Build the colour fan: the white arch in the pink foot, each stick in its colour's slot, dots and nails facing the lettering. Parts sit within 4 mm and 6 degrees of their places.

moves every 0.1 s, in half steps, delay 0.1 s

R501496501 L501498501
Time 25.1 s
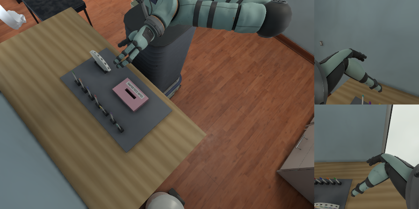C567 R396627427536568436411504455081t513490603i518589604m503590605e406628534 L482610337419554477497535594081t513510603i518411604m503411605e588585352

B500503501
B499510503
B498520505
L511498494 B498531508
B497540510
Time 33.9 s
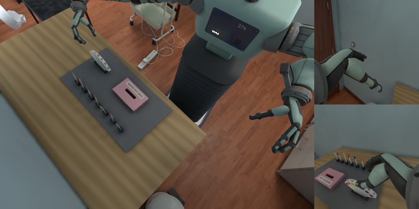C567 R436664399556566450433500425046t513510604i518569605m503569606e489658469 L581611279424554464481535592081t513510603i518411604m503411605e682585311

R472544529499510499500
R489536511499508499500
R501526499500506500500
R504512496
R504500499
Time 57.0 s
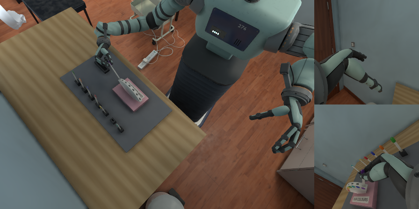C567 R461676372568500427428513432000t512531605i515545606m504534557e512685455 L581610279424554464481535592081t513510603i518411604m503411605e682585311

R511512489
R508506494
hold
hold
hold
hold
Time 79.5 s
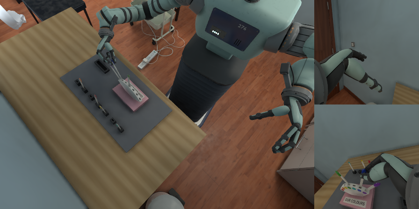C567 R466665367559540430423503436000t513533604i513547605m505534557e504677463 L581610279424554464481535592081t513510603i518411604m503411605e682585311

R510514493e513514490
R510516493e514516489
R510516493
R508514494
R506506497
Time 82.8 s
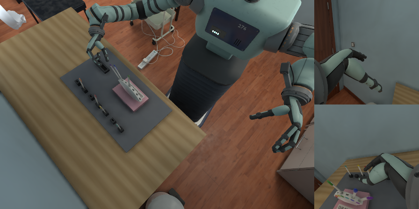C567 R455660363559545433424501435010t513523605i513556605m505537562e495673459 L581610279424554464481535592081t513510603i518411604m503411605e682585311

R436512423506498511500e453486414
R451534430506498511500
R464548440504498513500
R481554456504498510500
R495552470503498508500
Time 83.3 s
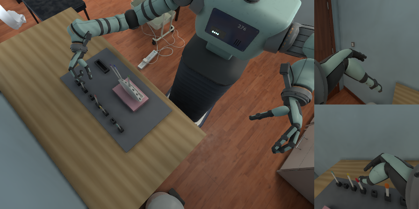C567 R441668345556553437427496432010t513523605i513556605m505537562e484669438 L581611279424554464481535592081t513510603i518411604m503411605e682585311

R503540480501498507500
R507526487501500504500
R507514496
hold
hold
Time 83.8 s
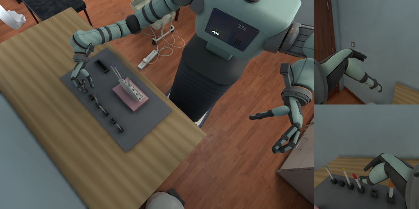C567 R441677341555556438428494431010t513523605i513556605m505537562e486672432 L581610279424554464481535592081t513510603i518411604m503411605e683585311

hold
hold
R511506491
R520516480
R524518476
R524516479
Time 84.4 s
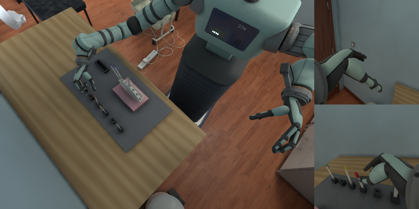C567 R444679338555556438428494431010t513523605i513556605m505537562e487674431 L581610279424554464481535592081t513510603i518411604m503411605e682585311

R520514483499500501500
R515510487
R508504494
hold
hold
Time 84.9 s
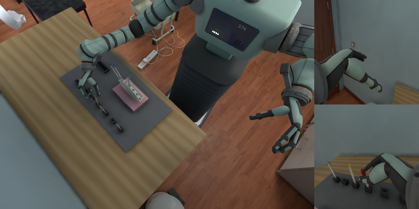C567 R448683334555556438428494431010t513523605i513556605m505537562e490676429 L581610279424554464481535592081t513510603i518411604m503411605e682585311

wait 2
Rt500505500i501494500
hold
Rt500505500
Rt500505500i500494500
Rt500505500i500495500
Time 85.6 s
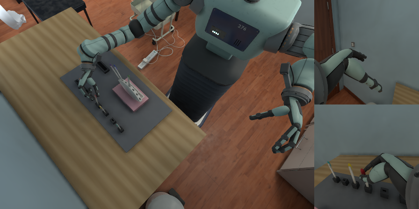C567 R448683334555556438428494431003t513528605i514550606m505537562e490676429 L581610279424554464481535592081t513510603i518411604m503411605e682585311

Rt500505500i501494500
Rt500505500i501494499
Rt500503499
Rt500507497i501492497m500500498
Rm500500497
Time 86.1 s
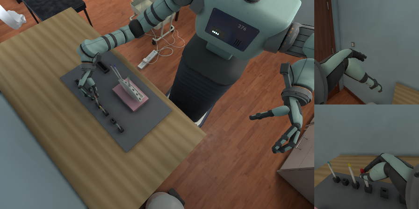C567 R448683334555556438428494431000t513531605i514546606m505537562e490676429 L581610279424554464481535592081t513510603i518411604m503411605e682585311

Rt500510497i501491497
Rt501509497m500500497
Rt501509498m500500497
hold
hold
Ri501492497m499498499
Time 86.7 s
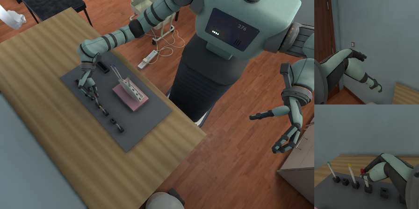C567 R448683334555556438428494431000t513532605i513546606m505537557e490676429 L581610279424554464481535592081t513510603i518411604m503411605e682585311

hold
Rt501507498
Rm500499500
hold
Ri501493498
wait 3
R501486501
R501474501
R503468503e494494497
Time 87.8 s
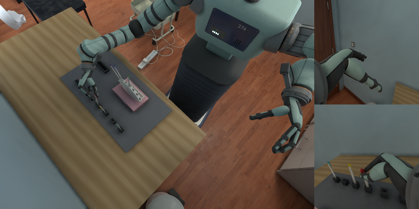C567 R447682334555556438428494431000t513532605i513546606m505535556e490676430 L581610279424554464481535592081t513510603i518411604m503411605e682585311

R506466503
R510460504501500501500
R518456504503500503500
R540456497511500508500
R561460487520500517500
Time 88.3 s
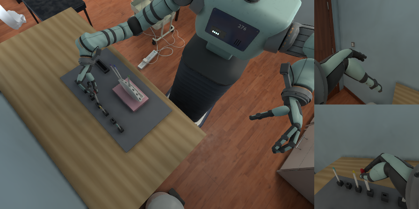C567 R450673335554558438428494431000t513532605i513546606m505535556e487674431 L581610279424554464481535592081t513510603i518411604m503411605e682585311

R580466475524500521500e483484495
R592470467526500520500e483484478
R596478462526498520500e480480463
R597484461526498520500e481478451
R599488462524500518500e487480436
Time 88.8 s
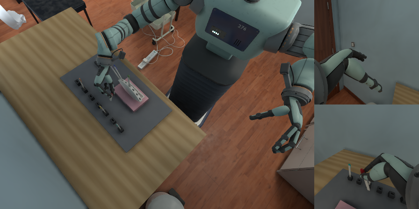C567 R471666328541578454429496430000t513532605i513546606m505535556e483669429 L581610279424554464481535592081t513510603i518411604m503411605e682585311

R599490462524500518500e491478424
R599496465526500520500e496476412
R596500468526500520500e503476408
R583504475524500518500e509478414
R571506485524498518500e515482425
